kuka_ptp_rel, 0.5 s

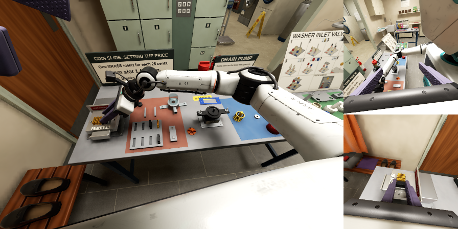R joints 77 13 -86 85 -88 40 -19, 482 187 78, 8 77 -63, 99 -10 0, 31. L joints 76 41 -13 123 -60 87 9, 295 73 426, 7 -89 -45, -100 -9 2, 128. Torso joints 369. Base. Head -13 52. Camera 144 -16 452, 61 -14 -78, -22 -98 0

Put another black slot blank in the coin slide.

R: PTP_REL {A1 -1.23, A2 -0.12, A3 -0.53, A4 -0.57, A5 -0.48, A6 -0.87, A7 -0.85}
R: GRIP(0.2)
L: PTP_REL {A1 -0.05, A2 0.02, A3 0.04, A4 -0.01, A5 0.02, A6 0.01, A7 -0.04}
